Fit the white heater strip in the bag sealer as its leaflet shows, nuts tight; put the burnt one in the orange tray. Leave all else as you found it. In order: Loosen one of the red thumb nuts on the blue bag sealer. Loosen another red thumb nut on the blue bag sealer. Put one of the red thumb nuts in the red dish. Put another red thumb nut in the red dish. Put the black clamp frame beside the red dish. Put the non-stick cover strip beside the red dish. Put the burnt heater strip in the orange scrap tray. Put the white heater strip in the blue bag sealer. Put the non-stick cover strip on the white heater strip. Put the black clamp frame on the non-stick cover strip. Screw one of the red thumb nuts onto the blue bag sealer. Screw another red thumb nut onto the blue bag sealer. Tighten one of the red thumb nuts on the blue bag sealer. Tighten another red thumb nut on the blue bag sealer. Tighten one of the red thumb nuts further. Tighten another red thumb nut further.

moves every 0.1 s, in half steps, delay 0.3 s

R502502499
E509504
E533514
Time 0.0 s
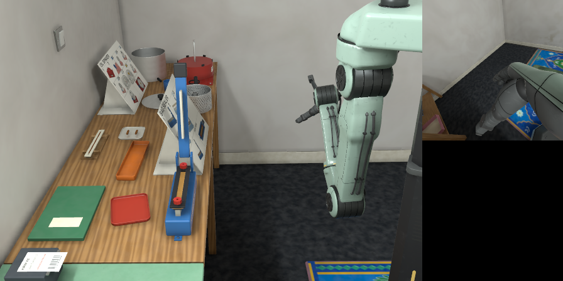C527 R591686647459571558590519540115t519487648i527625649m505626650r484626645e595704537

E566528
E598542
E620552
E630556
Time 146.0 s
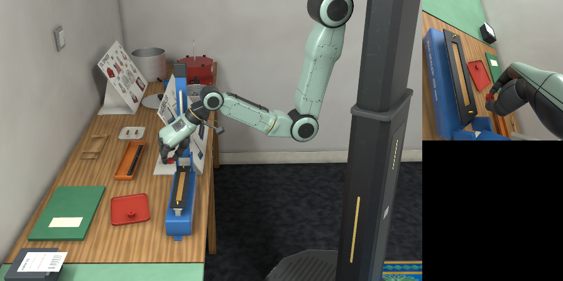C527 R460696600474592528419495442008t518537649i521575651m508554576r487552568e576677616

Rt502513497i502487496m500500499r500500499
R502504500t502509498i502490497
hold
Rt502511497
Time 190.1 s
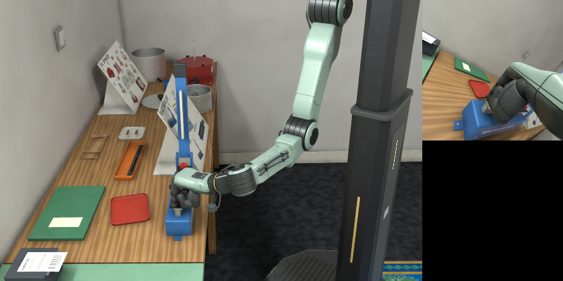C527 R466705544458587527427450546000t527552597i523558649m508552590r486549580e568670585

R501498549i500499500
R494500529
hold
R502502498502500500500
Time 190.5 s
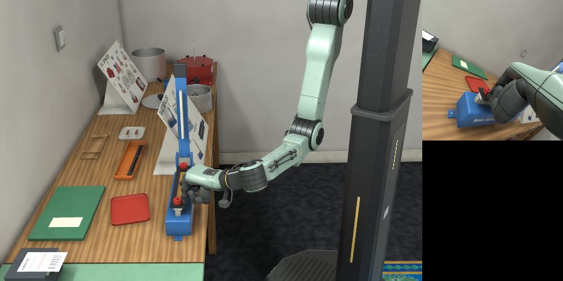C527 R473704550457587526427450546000t527553597i523559649m508552590r486549580e574674592

hold
R502498500
R502486500
R500472498
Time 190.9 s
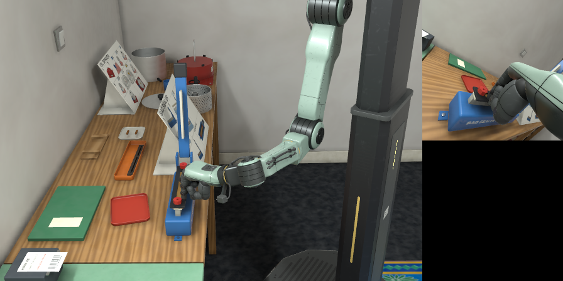C527 R472704554458587527427450546000t527553597i523558649m508552590r486549580e575674595

R503466496
R502468498
R502480500
hold
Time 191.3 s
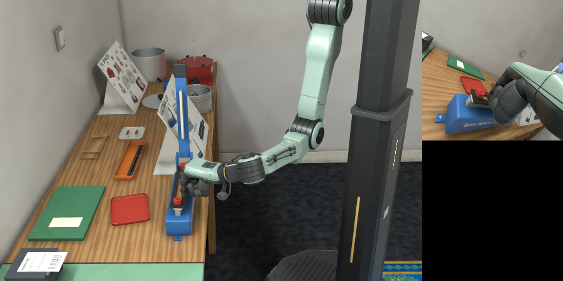C527 R472700554458587527427450546000t527553597i523558649m508552590r486549580e575674595

hold
hold
hold
Rt500501509i499510503
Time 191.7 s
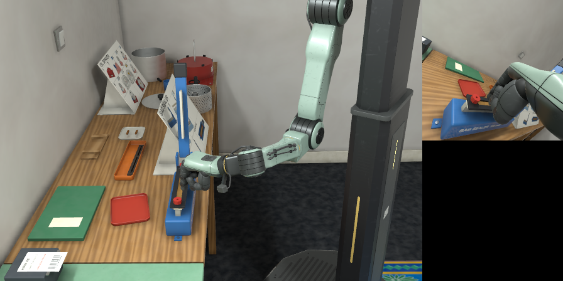C527 R472696554458587527427450546000t527553597i523558649m508552590r486549580e575674594

Rt497491534i497532505
Rt494462551i497552503
Rt493440541i498553497
Rt495446519i499540494
Rt498467500
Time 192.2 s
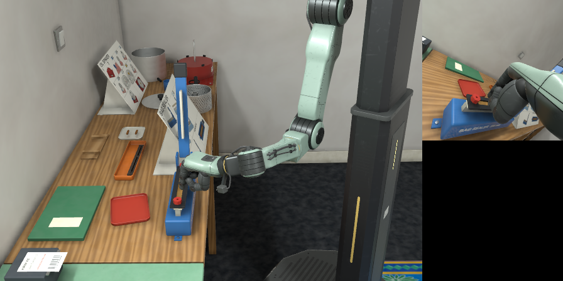C527 R472696554458587527427450546000t527553608i522569652m508552590r486549580e575674594

Rt499487497
hold
Rt500501500i500501500
R500498498500496498500t500508501i500497500
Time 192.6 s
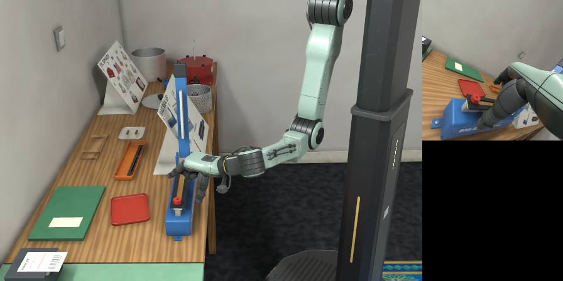C527 R472696554458587527427450546074t520492649i520619650m508552590r486549580e575674594

R498492498499490494500t500511501i500493500
R496492497500478490500t500512501i500490500
R493494497499466484500t500511500i500490500
R491498496498458479500t500511500i500490500
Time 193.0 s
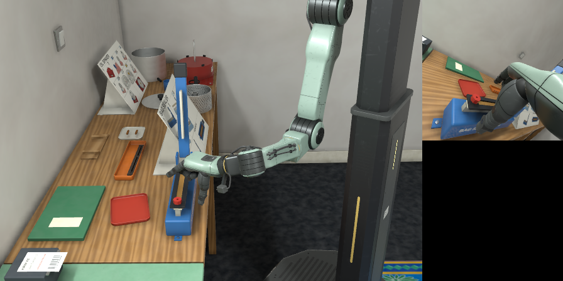C527 R472696554458587526426450545077t519491648i520620650m508552590r486549580e575674595

R491498496498454479500t500511500i500490500
R491502494498454479500t500511500i500489500
R489500494498456479500t500511500i500489500
R489500494498454477500t500510500i500489500
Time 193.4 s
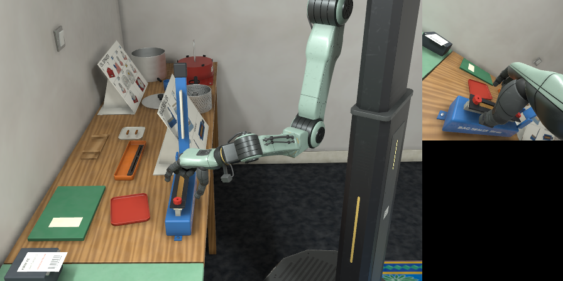C527 R470695553464592517412461526056t520505649i520607650m508552590r486549580e577676600

R489502494498454477500t500509500i500489500
R487504493498456479500t500509500i500489500
R487504493498456479500t500509500i500495500
R489512494497460481500t500503500i500496500
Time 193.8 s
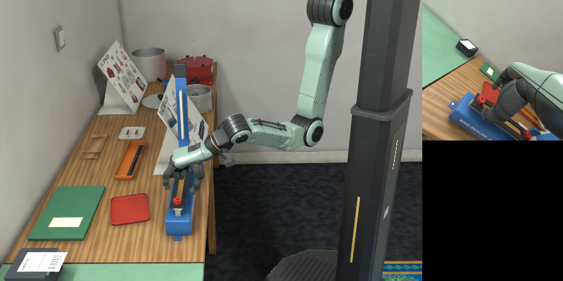C527 R468695551479598504403479490034t519520649i520592650m508552590r486549580e574676604

R493526495497470485500t500503500i500498500
R497534495498482489500t500503499i500494499m500500499r500500499
R500534498t501513497i502485497m500500497r500500497
R502526498500498500500t500501500i500498500m500501500r500499500
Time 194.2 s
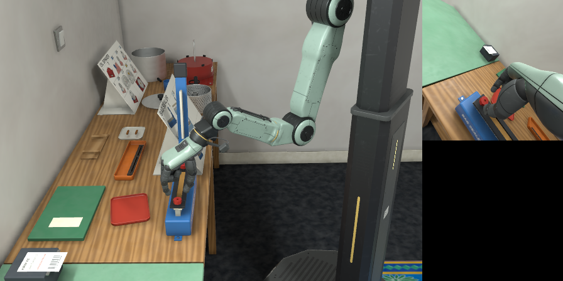C527 R466696550491600499408492462022t519528649i520585650m508552590r486549580e568674604

R502518500500496500500i500504501m500500501r500500501
R502512500500496500500t500494502i499508502
Rt500497501m500500501
Ri499501500
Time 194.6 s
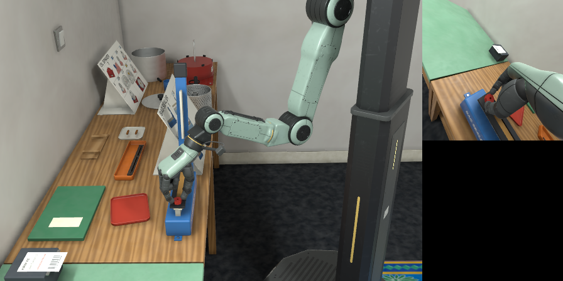C527 R465703549496600498411496454013t520533648i521577649m508552588r486548579e567674605

Rt500499500
Rt500501500i500498500
Rt500505500i501495500
Rt500508500i501491500
Rt500511500i501493500
Rt500505500i500494500
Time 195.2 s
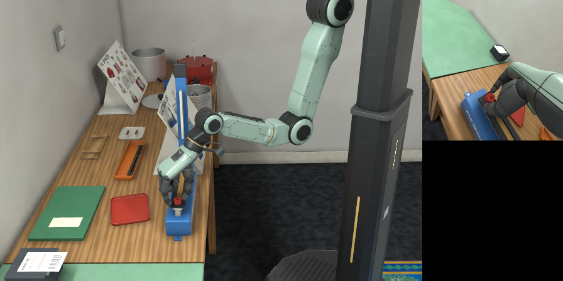C527 R465704549496600498412496453018t520531649i520582650m508552590r486549580e567674605

Rt501508498i501491498m500500499r500500499
Rt502521493i504478492m500500496r500500497
Rt504534486i507466485r500500496
Rt504537484i506464483m500500496
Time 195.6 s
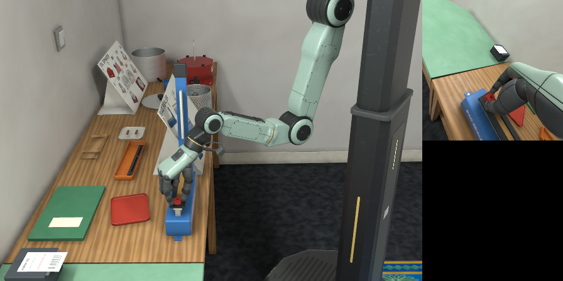C527 R466704549496600498412496453010t519535650i521576651m508552590r486549580e567674605

R502504498500508500500t504539484i507464483m500500496r500500497
R504504499500520500500t504538484m500500496r500500497
R504506499500534500500m500500496r500500497
R504506499502550500500t507537485m500500496r500501497
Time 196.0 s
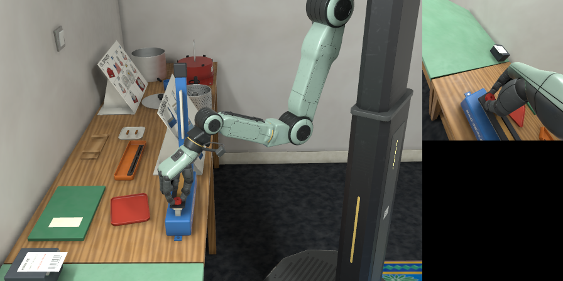C527 R465704549496600498411496454007t519537649i522574650m508553585r486549576e567674605

R504506501502558500500r500501497
R504506501502560500500t509537485m500500497r500501497
R504506499502562500500m500500497r500501497
R504506499502562500500
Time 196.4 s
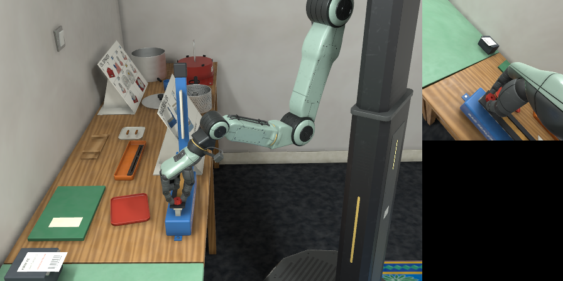C527 R466704549496600499401496488007t516537648i521574650m508553580r486550572e568674602

R504506499502562500500m500501498r500501498
R504506499502562500500
R502506498502560500500
R502506498502560498500t510537484r500501499
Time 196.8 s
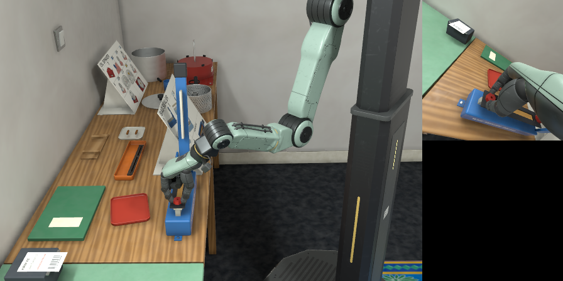C527 R466704549496600501404496528007t517537648i521574650m508553577r486551569e565672596

R504506499502562498500
R504506499502562500500
R502504498500552500500
R502504498500540498500
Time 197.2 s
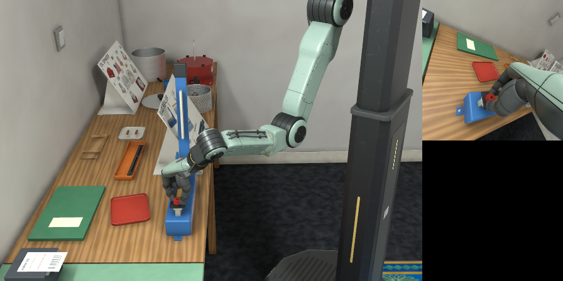C527 R466704549497600503431496572007t517538648i521574650m508554576r486552567e556665584

R502504498502524498500
hold
R504504499500502500500
hold
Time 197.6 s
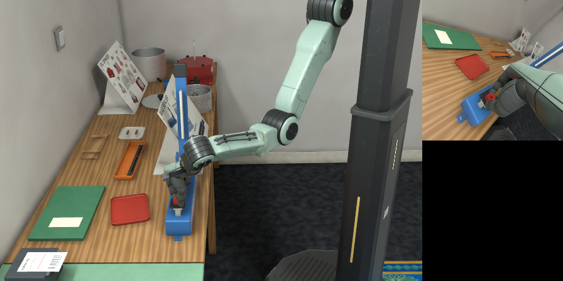C527 R466704549498600504455495589007t518537648i521574650m508554576r486552567e549659578

R502504498t509536485i507465484
Rt504518495i503482494
Rt499500500i501500500
Rt499500500
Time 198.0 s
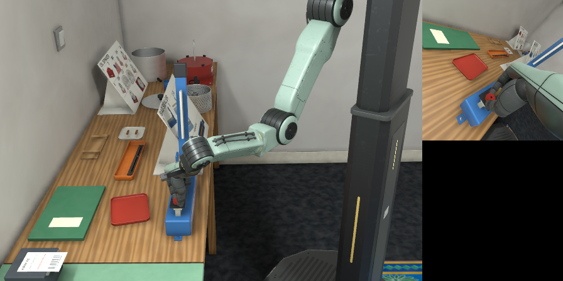C527 R466704549498600504456495590008t519537648i521574650m508554576r486552567e549659577

Rt499499500i500501500
hold
Rt500499500i500501500
Rt500495499i499504499m500500501r500499501
Rt500492500i498507499m500498504r500498506
Rt501492500m500498509r500497508
Ri499503500m500498509r500498509
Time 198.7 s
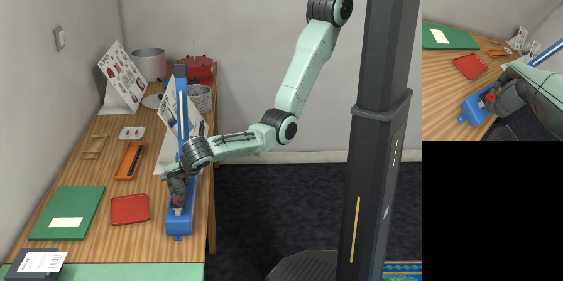C527 R466704549498600504456495590011t518535649i521577651m508554576r486552567e549659577

R502500498500492500500t501500500m500498505r500499506
R502498498500478500500m500500503r500500504
R502498500500458500500t500502500i500499500m500500503
R502500500500438500500m500502504r500500502
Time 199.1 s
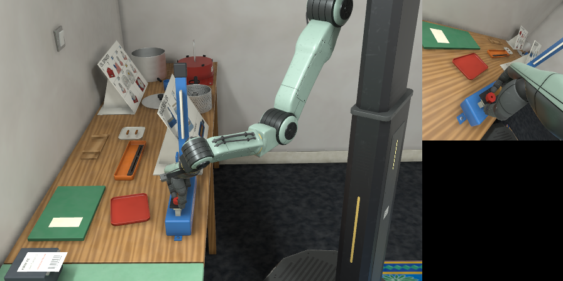C527 R466704549498600504456495590021t519527648i520584650m508551584r486549575e549659577

R504500501500428500500m500501502
R504500501500426502500m499501502
R502502500498426502500
R500502500498426500500
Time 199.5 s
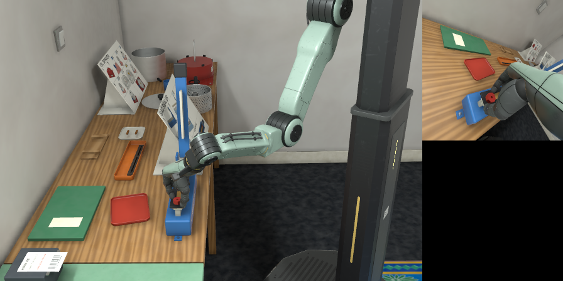C527 R466704549498600504431496572019t519529648i520583650m508551588r486549579e556665584

R500502500498428502500
R502500500498432502500
R502500500498432502500
R502500500498434502500
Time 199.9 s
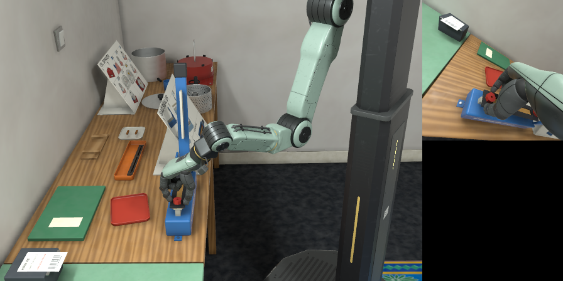C527 R466704549497600502403496524019t519529648i520583650m508552590r486549580e565672595

R502502500498438500500
R500504500498450500500
R500504500498466500500
R502504498500482500500
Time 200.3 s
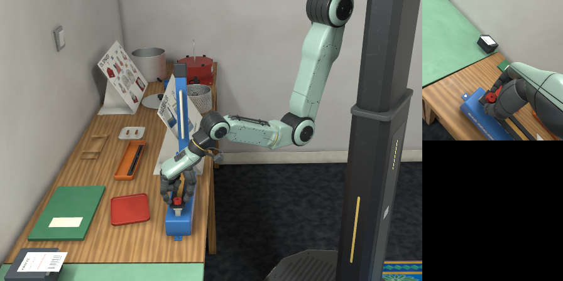C527 R466704549496600499404496472019t519529648i520583650m508552590r486549580e568674603

hold
hold
R500504500
Rt500503500i500497500
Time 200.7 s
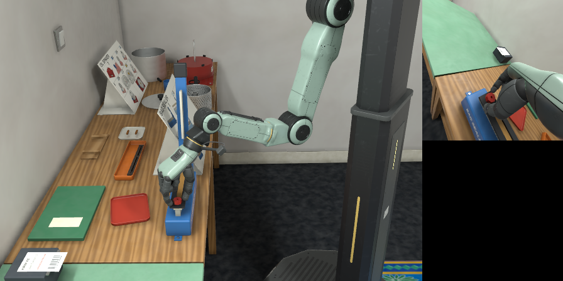C527 R466704549496600498415496447019t519529648i520583650m508552590r486549580e566674605

Rt500506500i501493500
Rt500510500i501490500
Rt500511500i501489500
Rt500503499i500497499m500501500
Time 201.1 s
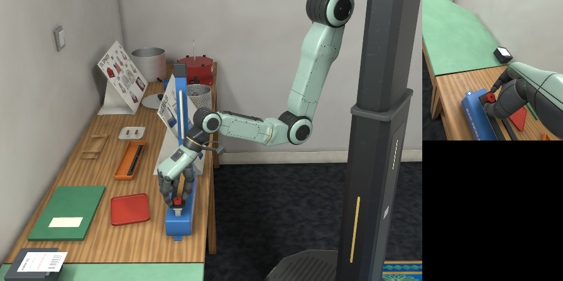C527 R466704549496600498415496447018t520530648i520582650m508552590r486549580e566674605

Rt500503498i500495497m500500498r500500498
R502506498t501510497i502489497m500500497r500500497
Rt501512498i502488498m500500496r500500496
R502504498500508500500t501512498i502488498m500500497
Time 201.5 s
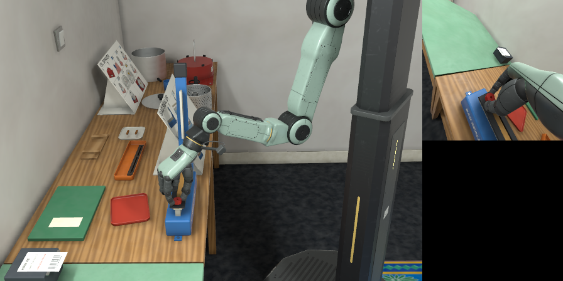C527 R465704549496600498415496447010t520535648i521576650m508553589r486549580e566674605

R502504498500520500500t501513497i502487496m500500497r500500498
R504506499500538500500t501514497i502486496r500501498
R504506499500554500500t502515496i502485495m500500498
R504506499500560500500
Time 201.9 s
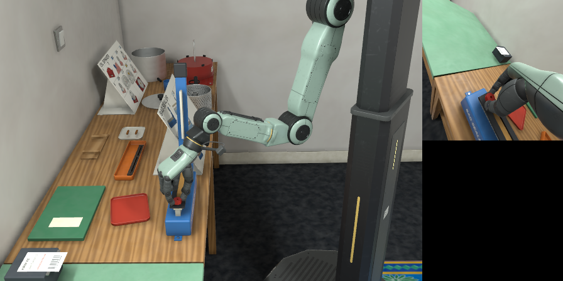C527 R465704549496600498413496451008t519536649i521575651m508552586r486549576e566674605

R502506498502562500500t506516496i502483495r500500499
R502506498502556500500t507517495i502482494m500500499
R502504498502544500500t508518495i502481494r500500499
R504504501502526500500t508519495i502481494m500500498r500500499
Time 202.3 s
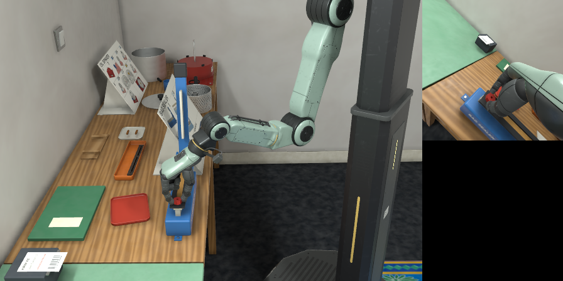C527 R466704549496600499401496487007t516537648i522575650m508553584r486550574e568674602

R502504500500512500500t509520494i503480493
Rt509522494i503479493r500500499
hold
Rt509522493i503478492m500500499
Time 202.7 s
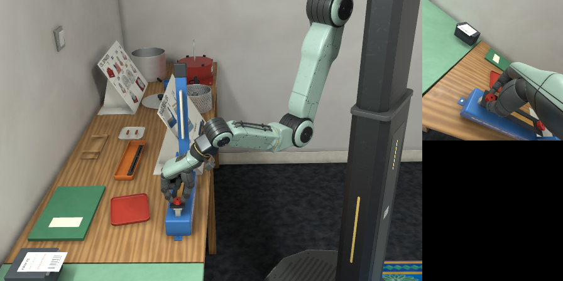C527 R466704549496600501401496513007t516537648i521575650m508553582r486550573e566673598

Rt504511497i501489497
Rt499500500i501500500m500500501
Rt500499500i500501500m500500501
Rt500499500
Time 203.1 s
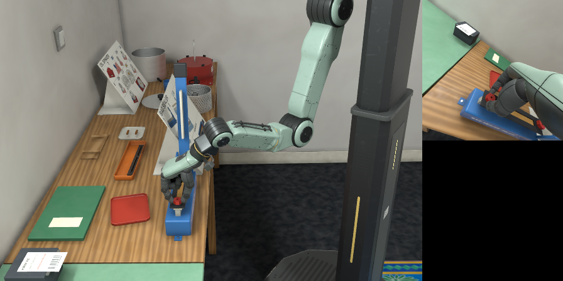C527 R466704549496600500401496514008t516536648i522575651m508553581r486550572e566673598

Ri499501500
Rt500499500i499501500
Rt501495500i499505500m500500501r500500501
Rt502492500i498508499m500500503r500499504
Rt503495500i498508499m500499504r500499506
R502502498i499503500m500499504r500499505
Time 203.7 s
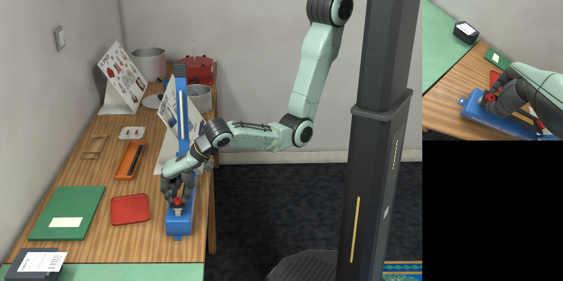C527 R466704549496600500401496515011t516535649i522577651m508553582r486550572e566673598

Rt502501500i500499500m500499504r500500503
Ri500498500m500500503r500500502
R502496498
R502488498m500501502
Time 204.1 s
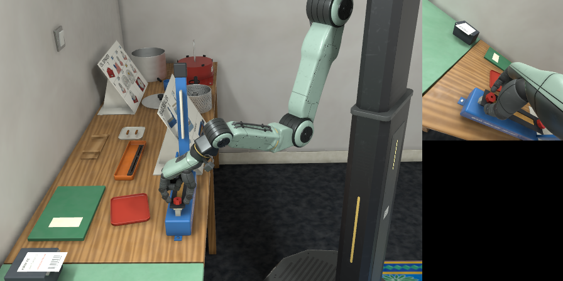C527 R466705549496600501401496515020t519529649i520584650m508551587r486548578e566673598

R502470509504498501500
R501452525506492501500
R505456552512482502500
R507480583518472503500
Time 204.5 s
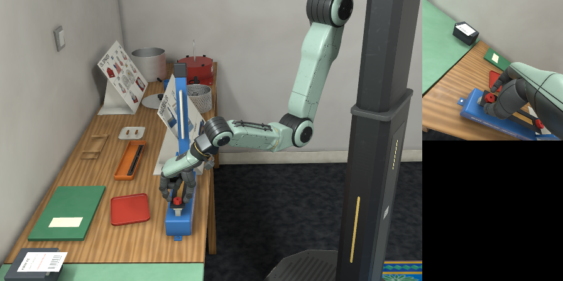C527 R466702549496600501401496514019t519530649i520583650m508552589r486548580e566673597

R508496599520468504500
R509502603522466502500
R509504601524466502500
R508504599524466504500
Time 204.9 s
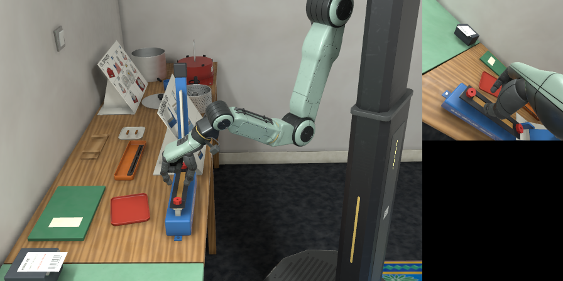C527 R466695564493599510400493498019t519530649i520583650m508552590r486548580e568674602

R508506599522466504500
R508510599522466504500
R508520579518474503500
R506530546512486500500
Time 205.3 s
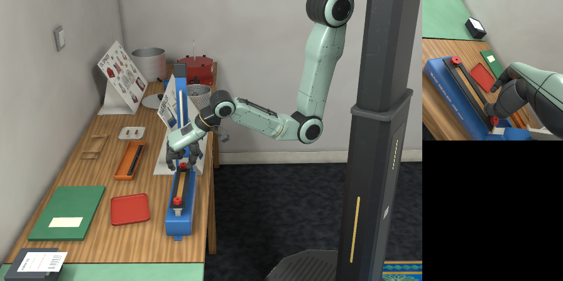C527 R467695587486596524405493470019t519530649i520583650m508552590r486548580e577677612

R504534521506494499500
R503532505
R502524498502498500500
R502516498502496502500
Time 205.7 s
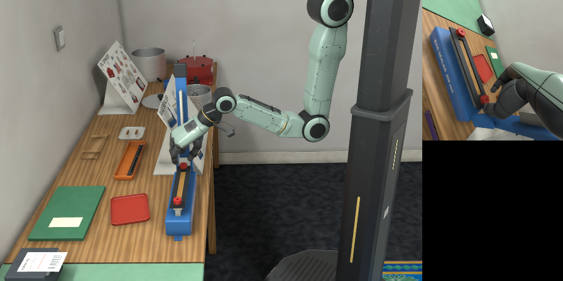C527 R468701603480593531411496454019t519530649i520583650m508552590r486548580e585678617

R502510498
R502506498500498500500
hold
hold
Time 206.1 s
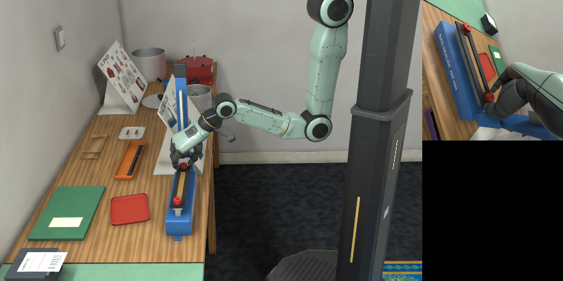C527 R468704603479592531412496452019t519530649i520583650m508552590r486548580e587678617

Ri499500500
Rt500504500i500497500
Rt500507500i500493500
Rt500510500i501490500
Rt500501500i500498500
Rt501515495i502485495m500500498r500500498
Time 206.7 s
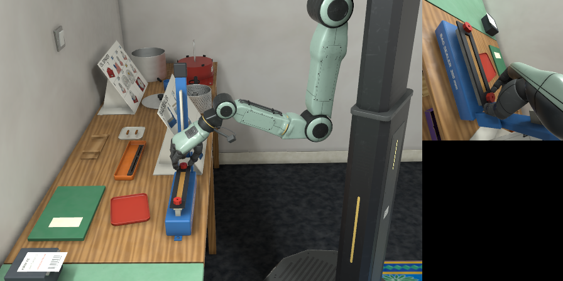C527 R468704603479593531412496452018t519530649i520583650m508552590r486548580e587678617

Rt503529489i505472489m500499496r500500496
Rt504538485i507464485
Rm500500496r500500496
R501500496500508500500m500500496r500500497
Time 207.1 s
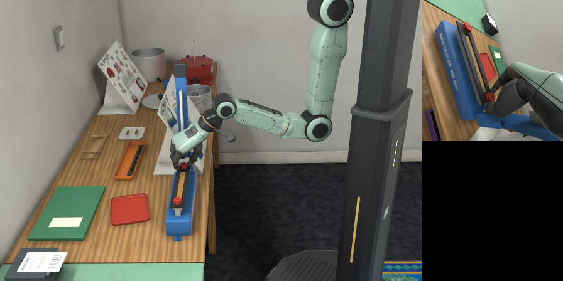C527 R468704603479593531412496452016t519532649i520581651m508552589r486549579e587678617

R499498496500522500500m500500496r500500497
R497498493498536502500m500500496r500501497
R498498491500550502500
R498496491500558500500m500500496r500501497
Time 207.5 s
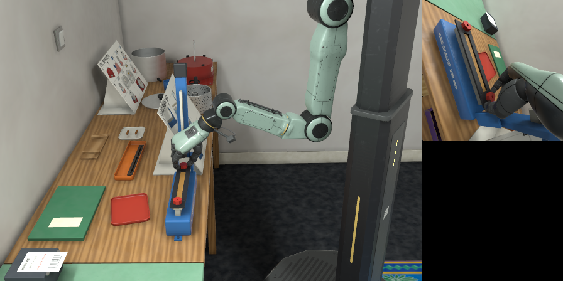C527 R468704603480593532411496455015t520533649i520581650m508552584r486549574e586678617

R496496491500562500500
R496494491500564500500m500501497r500501497
R498496491500566500500t510533487i507465485
R497498493500566498500
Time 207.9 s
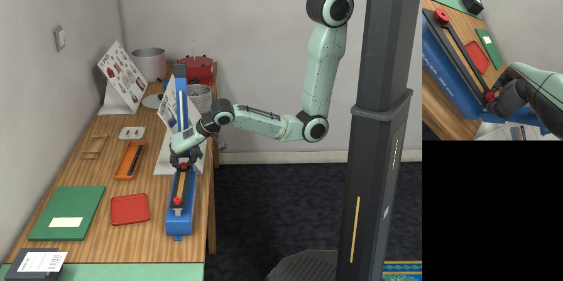C527 R468705603492593537401496488012t513534648i520578650m508552580r486550571e582678614

R495498493501564496500t510534486i506469487m500502499r500501499
R495498493501558496500
R497498493500544498500
R499498494500528498500
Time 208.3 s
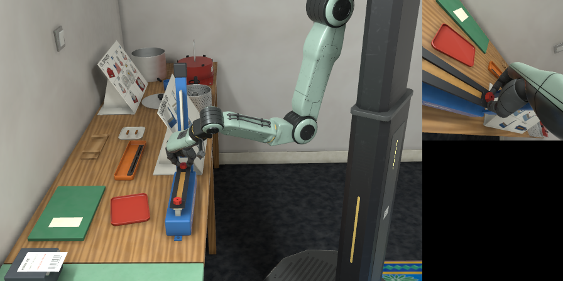C527 R467704603509593536407495536006t513539647i521574648m508553577r486551568e570675608

R499498494500512498500
hold
R500498492
hold
